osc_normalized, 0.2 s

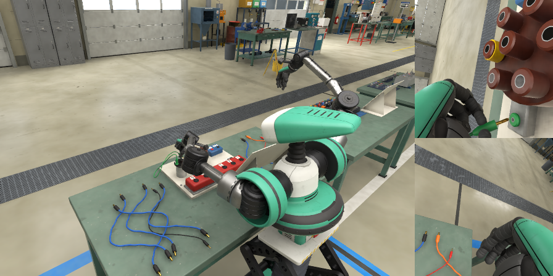R 519 -495 461, 1 0 -100, 92 -39 1, 27, tips 15 26 124, 21 68 126, 4 68 125, -12 69 122, -28 71 109. L 748 64 75, 28 35 -89, -79 61 0, 0, tips 18 -35 106, 19 -56 108, 6 -45 62, -10 -43 56, -22 -42 51. Base. Camera -349 776 917, 67 -56 -48, -63 -78 4

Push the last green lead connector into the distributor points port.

[0.000, 0.000, 0.000, 0.000, 0.000, 0.000, 0.42, 0.000, 0.000, 0.000, 0.000, 0.000, 0.000, 0.000, 0.000, 0.000, 0.000, 0.000, 0.000, 0.000, 0.000, 0.000, -0.001, 0.006, -0.010, -0.020, -0.023, 0.000, 1.00, 0.000, 0.000, 0.000, 0.000, 0.000, 0.000, 0.000, 0.000, 0.000, 0.000, 0.000, 0.000, 0.000, 0.000, 0.000, 0.000, 0.000, 0.000]
